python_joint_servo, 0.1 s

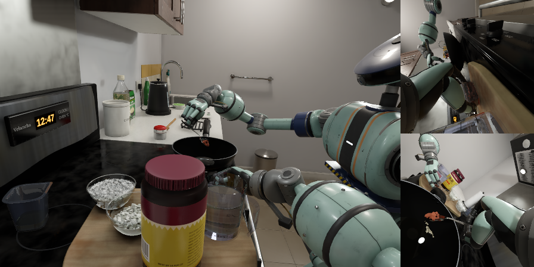R joints 66 46 -40 95 102 -60 -46, 614 -155 129, 42 37 -83, 13 88 46, 0, tips 18 37 106, 19 53 108, 6 45 65, -10 42 58. L joints 81 64 -87 137 24 -37 -11, 524 128 40, 91 -1 -41, 1 100 0, 34, tips 15 -14 124, 15 -80 125, 6 -45 62, -10 -43 56. Torso joints 300. Camera 536 674 371, 3 -95 -30, -100 -5 6
right.servo_j([1.155, 0.800, -0.700, 1.652, 1.777, -1.052, -0.811])
right.gripper.move(0.000)
right.move_thumb(0.018, 0.037, 0.106)
right.move_index(0.019, 0.053, 0.108)
right.move_middle(0.006, 0.045, 0.065)
right.move_ring(-0.010, 0.042, 0.058)
left.servo_j([1.414, 1.118, -1.526, 2.385, 0.424, -0.641, -0.184])
left.gripper.move(0.034)
left.move_thumb(0.015, -0.014, 0.124)
left.move_index(0.015, -0.080, 0.125)
left.move_middle(0.006, -0.045, 0.062)
left.move_ring(-0.010, -0.043, 0.056)
torso.move(0.300)

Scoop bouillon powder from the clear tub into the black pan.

right.servo_j([1.093, 0.853, -0.670, 1.802, 1.689, -0.945, -0.884])
right.move_thumb(0.018, 0.040, 0.104)
right.move_index(0.020, 0.049, 0.105)
left.servo_j([1.414, 1.118, -1.526, 2.386, 0.423, -0.642, -0.184])
left.gripper.move(0.019)
left.move_thumb(0.015, -0.023, 0.123)
left.move_index(0.015, -0.071, 0.124)
left.move_ring(-0.010, -0.042, 0.056)
